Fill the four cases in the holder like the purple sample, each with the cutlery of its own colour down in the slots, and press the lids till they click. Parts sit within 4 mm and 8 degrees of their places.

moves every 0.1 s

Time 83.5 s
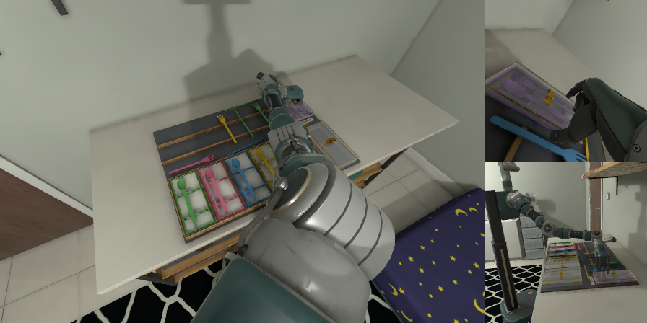C555 R557649436530595513585468541048t516504625i515590626m506544574r490540566l479539560e529602334 E444555

R500507497
R498503496
R496500496
R493499495
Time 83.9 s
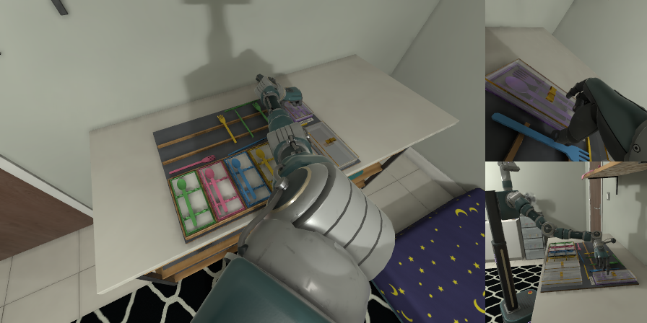C555 R556651435530595514585467541048t515504625i515590626m506544574r490540566l479539560e529603334 E444555

R492500494
R490501493
R490500493
hold
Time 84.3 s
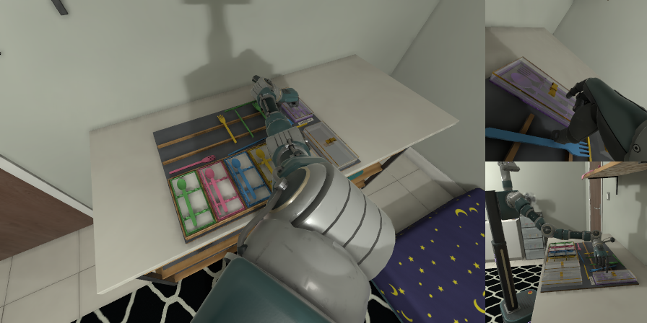C555 R552651433530595514585467541048t515504625i515590626m506544574r490540566l479539560e528606332 E444555

hold
R501499499
R502497500
R502492500
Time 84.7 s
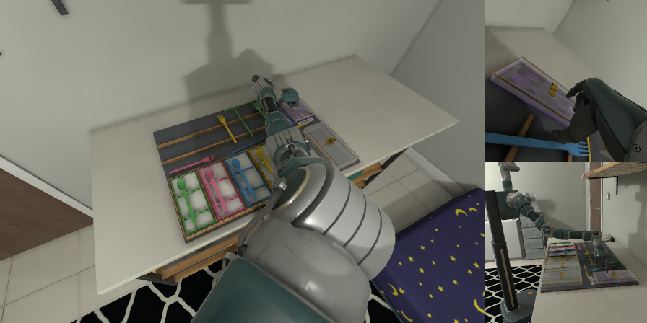C555 R552651433530595514585467541048t515504625i515590626m506544574r490540566l479539560e528606332 E444555

R502487499
R502483498
R501483498
R501488499
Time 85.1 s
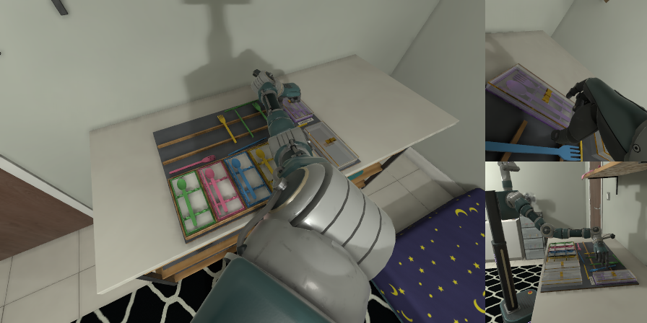C555 R553645433530595514585467541048t515504625i515590626m506544574r490540566l479539560e529606332 E444555

R500495499
hold
R500500498
hold
hold
hold
R501499498
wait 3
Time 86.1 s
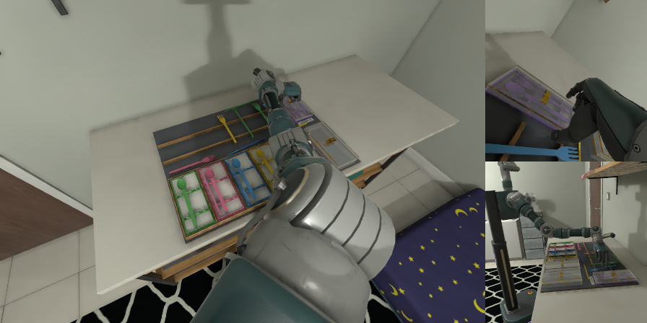C555 R553644433530595514585467541048t515504625i515590626m506544574r490540566l479539560e530606332 E444555

R498500498500499501500t500502497i500495493
R496501496499497503500t500508490i500490484
R494504494498496504500t500511483i501490483
R493506493497495505500t501509486i502491490
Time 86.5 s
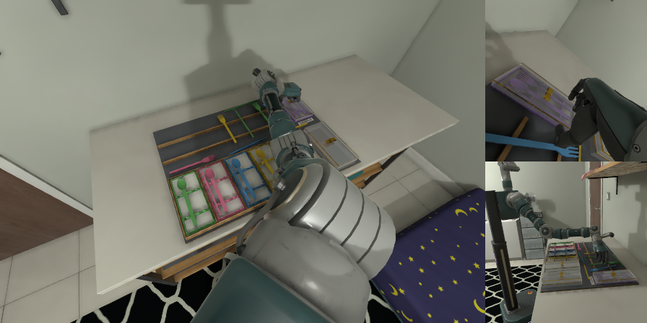C555 R551645432525596513585472545032t516514612i516578609m506544574r490540566l479539560e531607331 E444555

R491507493497494506500t501510492i502490497
R490507492496493507500t501510497i501489500
R491507492496494506500t501510499i501489500
R491507492496494506500t501508499i501495500
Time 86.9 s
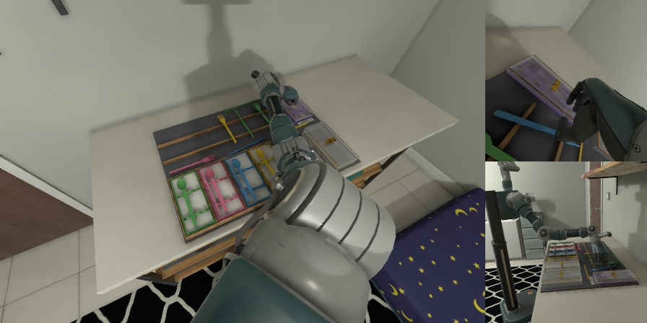C555 R547648430516598509582481554013t517526607i517565608m506544574r490540566l479539560e532610328 E444555

R491507492496494506500t501506500i501496500
R491507493497493506500t500505500i500498500
R492507493497494505500t499496500i500496499m500500499r500500499l500500499
R492507494497495505500t500497500i500499500m499500500r500500501l500501500
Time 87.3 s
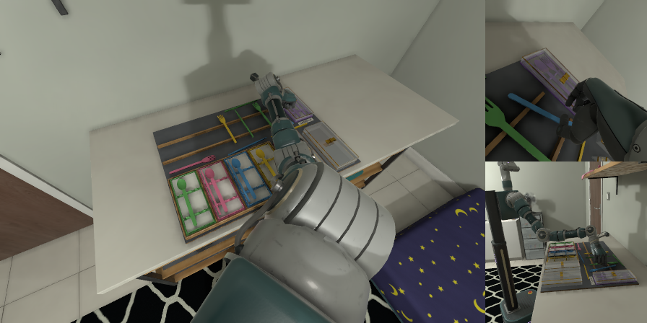C555 R543651427508600506578490562009t517528607i518561608m506544574r490540566l479539559e533612325 E444555

R494506495497496504500t500499500r500500501
R496505496498497502500t500503499i500498499m500500499r500500499l500500499
R498503497499498501500t500502500i500501500m500500501r500500499l500499500
Rt500502500
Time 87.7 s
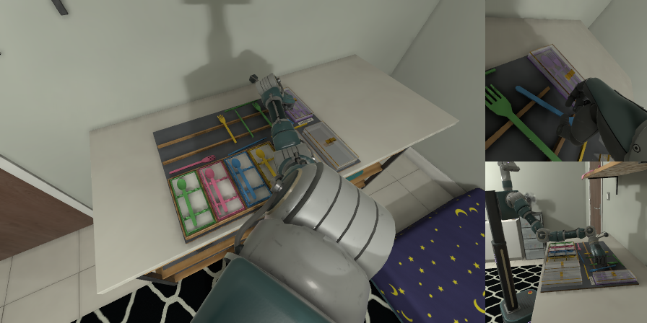C555 R541652426505600503576494565007t517530606i518562608m506543574r490540565l478539559e533613325 E444555

Rm500500501r500500501l500500501
hold
R500501498t500501500
R500506498
R501512498500501500500
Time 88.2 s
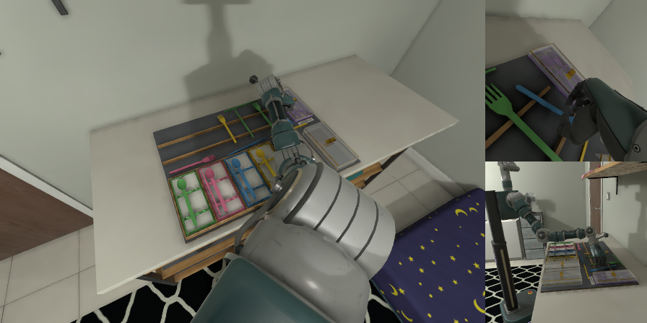C555 R541653426505600503576495565006t517531606i518563608m506543574r490540566l478539560e533613325 E444555

R501515498
R500513498
R500510499
R500506499
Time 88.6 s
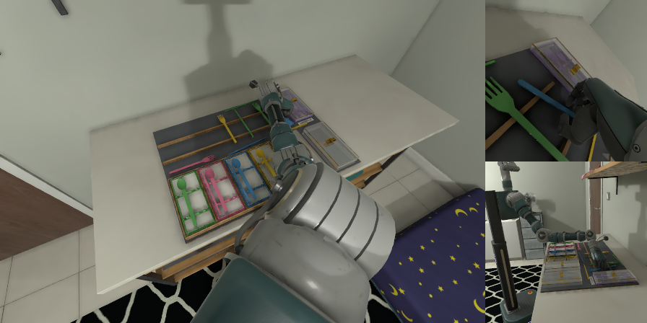C555 R541659426505600503576495564006t517532606i518563608m506543574r490540566l478539560e532614324 E444555

R500503499
hold
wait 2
Rt500504500i500495500
hold
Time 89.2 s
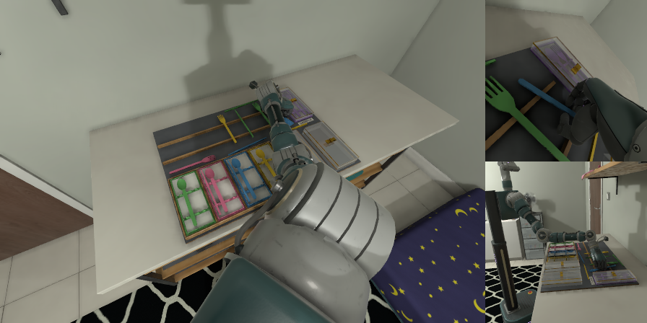C555 R541659426505600503576495564006t517532606i518562608m506543574r490540566l478539560e532614324 E444555

Rt500504500i500495500
Ri501495500
Ri501495500
Rt500499499i500498499r500500499l501500499
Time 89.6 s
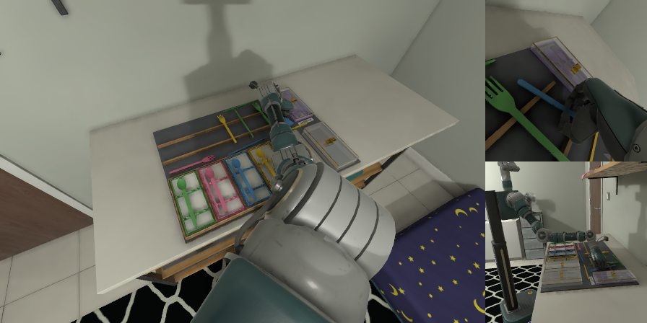C555 R541659426505600503576495564000t517536607i519557609m506543574r490540566l478539560e532614324 E444555

Rt501501497i501497497m500500497r500500497l501500497
hold
R501499498t501505498i501496498m500500497r500500497l501500497
R501498498m500500497r500500497l501500497
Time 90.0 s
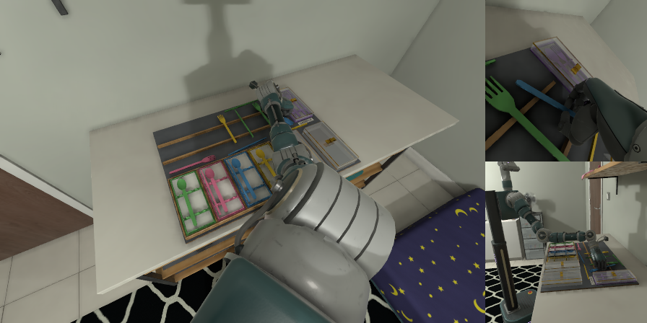C555 R541659426505600503576495564000t518535605i519555607m506543571r490540563l479539557e532614324 E444555

R500494499m500500497r500500497
R500490499t500503499m500500497r500500497l500501498
R500484499m500500497l500501498
R501480498
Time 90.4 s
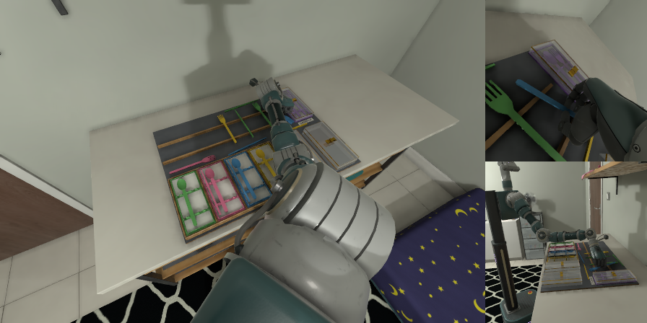C555 R541656426505600503576495564000t518536606i519555608m506543568r490540560l479540554e532614324 E444555

R500482499m500501498r500501498l500501499
R500490499
hold
Rm500500499r500501499l500501499
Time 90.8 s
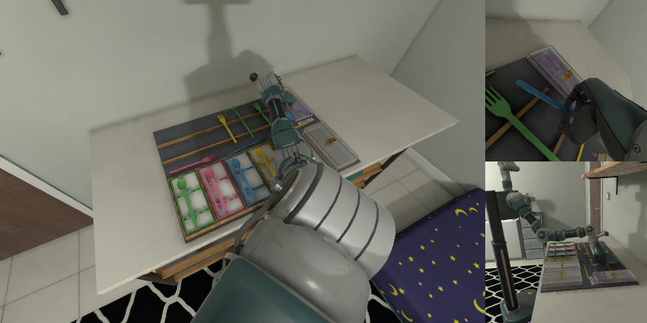C555 R541651426505600503576495564000t518536606i519555608m506544565r490541558l479541552e533613325 E444555

hold
R499499495500497500500
R497496489500491500500
R495494483500485500500
R493494480500481500500
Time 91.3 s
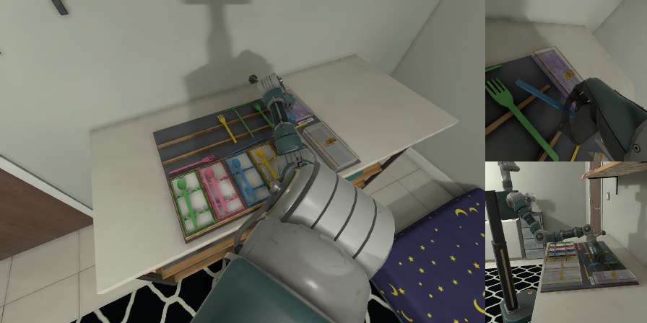C555 R540649423504600503569495572000t518536606i519555608m506544565r490542557l478542552e536616321 E444555

R492496479501480500500
R492498479501479500500
R492498479500479500500e524506479
R492499479500479500500
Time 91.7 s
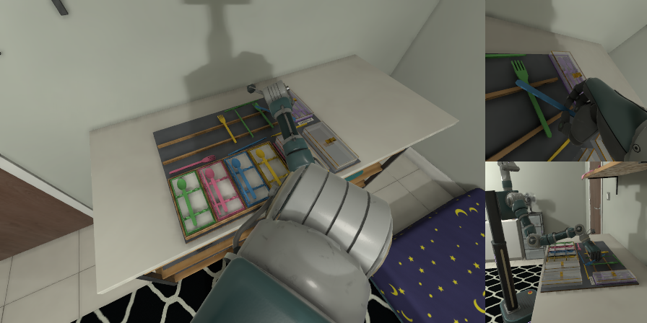C555 R536648415504600505545494589000t518536606i519555608m506544565r490542557l478542552e545621311 E444555

R492499479500480500500
R492499479500480501500
R492499479500479501500
R492499479501479500500
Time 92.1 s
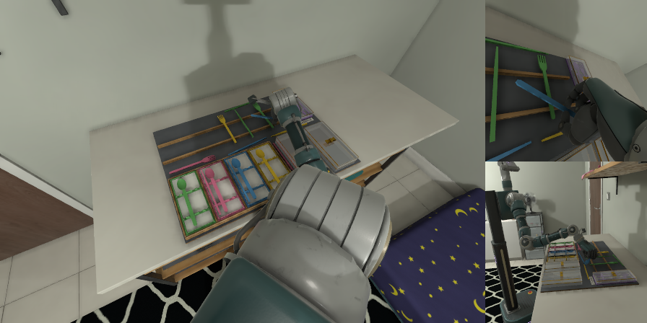C555 R533648408503600506521494597000t518536606i519555608m506544565r490542557l478542552e553622303 E444555

R492500479501480500500
R492500479500480500500
R492500479500480501500
R491500479500479501500
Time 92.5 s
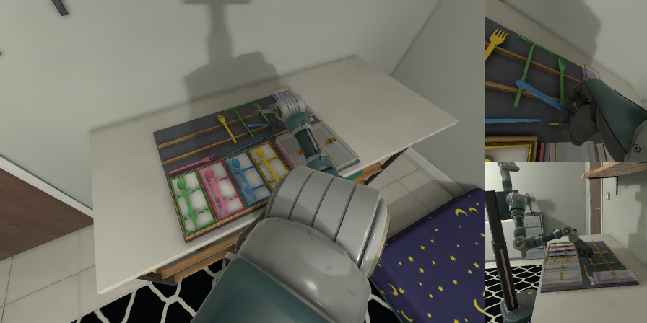C555 R529647399501600507489493599000t518536606i519555608m506544565r490542557l478542552e560622296 E444555

R491500479501479500500
R491500480501479500500
R492500480500480500500
R492500480500480501500
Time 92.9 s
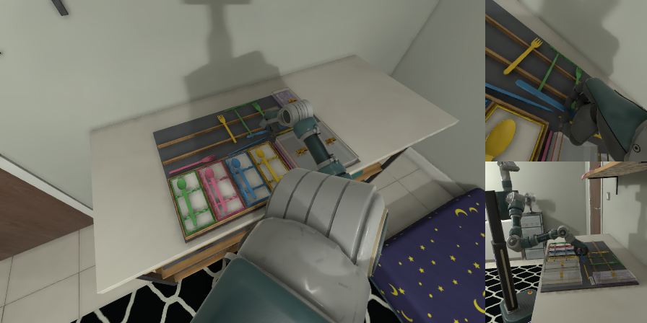C555 R526647391499600508460493592000t518536606i519555608m506544565r490542557l478542552e568619291 E444555

R491500479501480501500
R491501479501479501500
R491501479500479500500
R491501480500480500500
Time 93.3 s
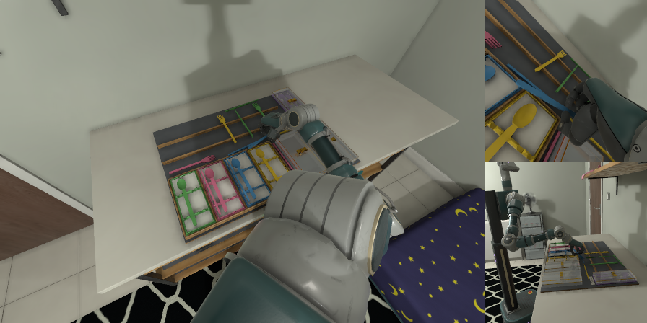C555 R522647384497600508439492578000t518536606i519555608m506544565r490542557l478542552e574615288 E444555

R490501480500480501500
R490501479500479501500
R490501479500479500500
R490502479500479500500t501503499i500496498r499501500
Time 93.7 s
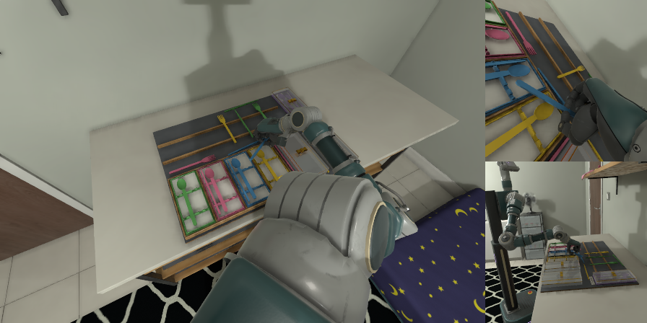C555 R518648374494600507417492554000t518536606i519555608m506544565r490542557l478542552e577612287 E444555

R490502480500480501500
R491502480500480501500
R491502480501480501500
R490503479501479501500
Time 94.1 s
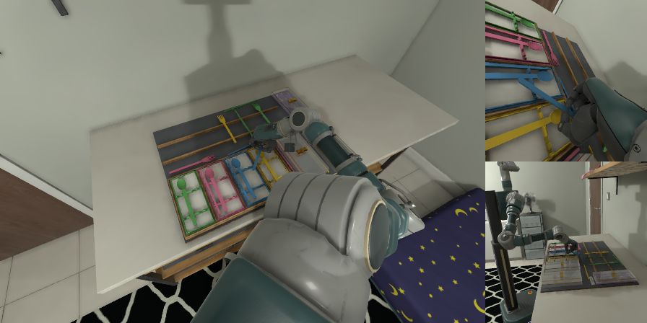C555 R515648367492600506406491532000t518535606i519555608m506544565r490542557l478542552e579610287 E444555

R490503479500479500500
R490503480500479500500
R490503480500480500500
R490504479500480501500
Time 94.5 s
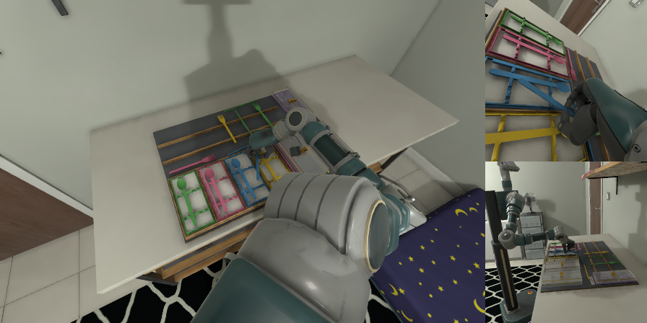C555 R510649358490599504400490500000t518535606i519555608m506544565r490542557l478542552e580608289 E444555

R490504479500479501500
R490505479500479501500
R491508481500481500500
R492510483500484500500
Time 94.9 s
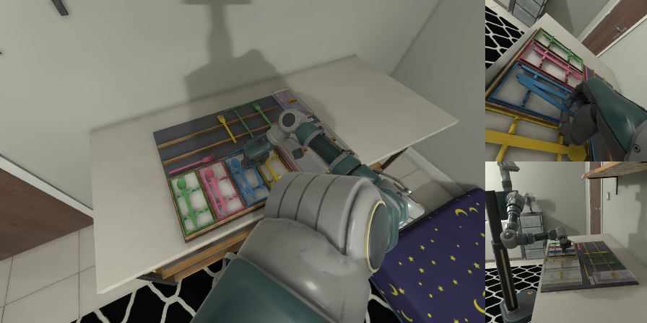C555 R507651350489599501405490471000t518535606i519555608m506544565r490542557l478542552e579607293 E444555

R494509488499489500500
R497505494
hold
R500501499500500500500
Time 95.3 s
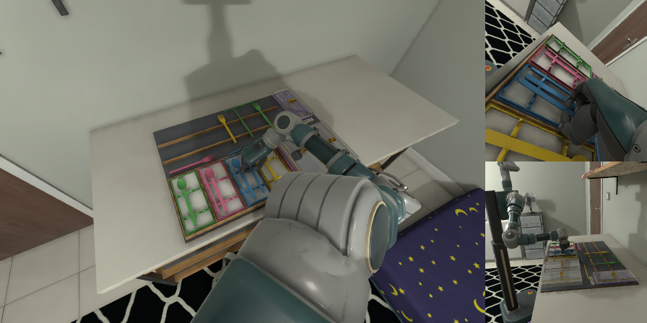C555 R505654347489599499408489462000t518535606i519555608m506544565r490542557l478542552e579607294 E444555

hold
R498502500501498500500
R496503501501495501500
R496504501501495501500
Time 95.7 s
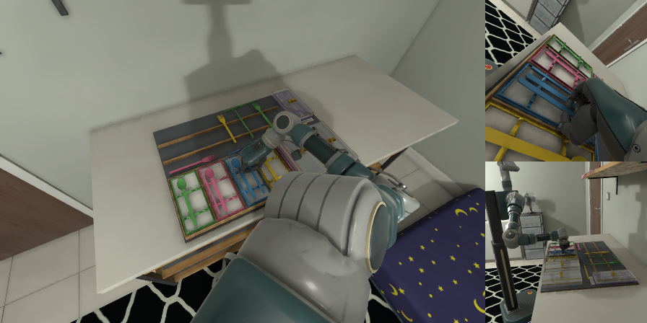C555 R505654347489599499409489459000t518535606i519555608m506544565r490542557l478542552e578607295 E444555

R497505501
R499507500
R499507499
R499506499
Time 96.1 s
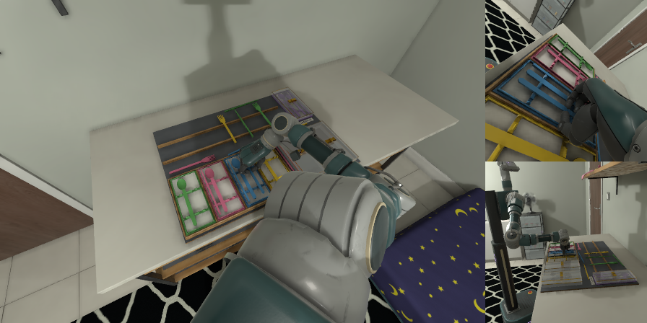C555 R504656347488599499410489457000t518535606i519555608m506544565r490542557l478542552e577608296 E444555

hold
hold
R500501499
hold
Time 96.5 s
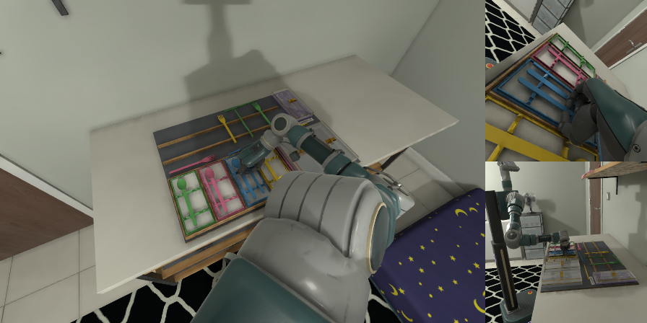C555 R504657348488599499410489457000t518535606i519555608m506544565r490542557l478542552e577608296 E444555

hold
hold
R499501500
hold
hold
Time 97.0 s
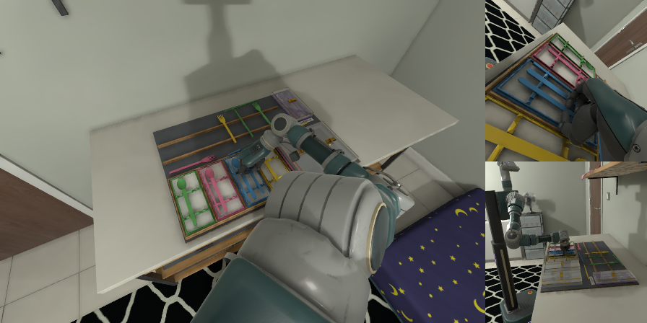C555 R504657348488599499410489457000t518535606i519555608m506544565r490542557l478542552e577608296 E444555

hold
Rt500502500i500497499
Rt500501500i500499500
Rt500499500i500501500
hold
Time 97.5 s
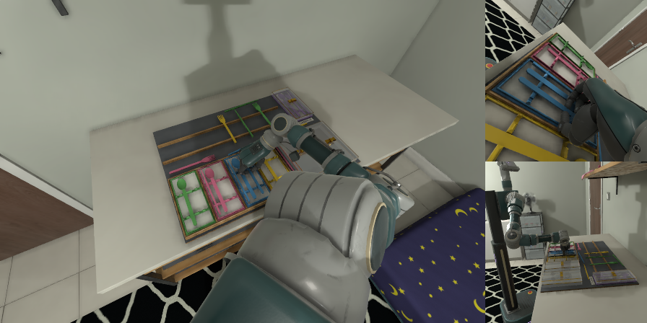C555 R504657348488599499410489457000t518535606i519556608m506544565r490542557l478542552e577608296 E444555

Rt500498499i500502499
Rt500497500i500502500
hold
Rt500497501
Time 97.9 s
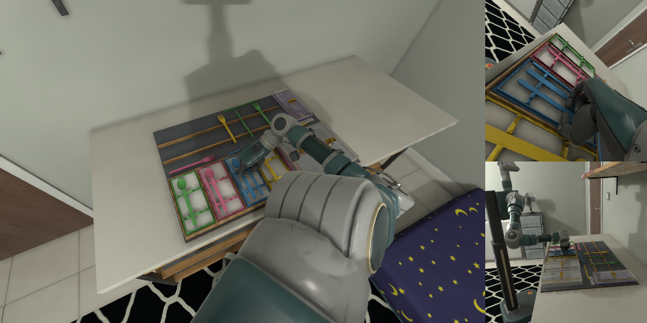C555 R504657348488599499410489457004t518533605i519558608m506544565r490542557l478542552e577608296 E444555

R500500500
R501494501500501499500
R501487502501504498500
R502485506501510497500t500501500i499502500m500499503r500500502l500499502
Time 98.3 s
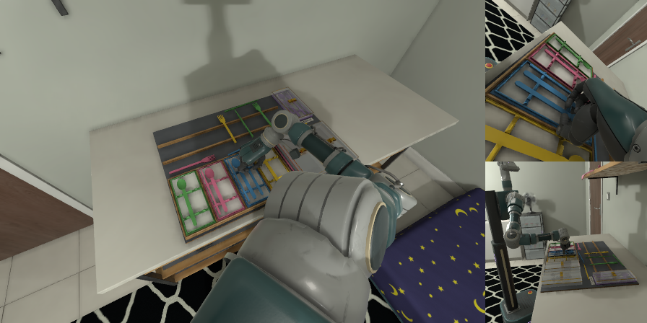C555 R504653349490600501409491461006t518531606i519559608m506544565r490542557l478542552e578607296 E444555

R503487509501515495500t500502500m500500506r500500504l500498503
R504491512501518494500i500502500m500500506r500500504l500499502
R504494513501519494500m500500502r500498505l501498503
R504496512501519494500m500500502l501498503
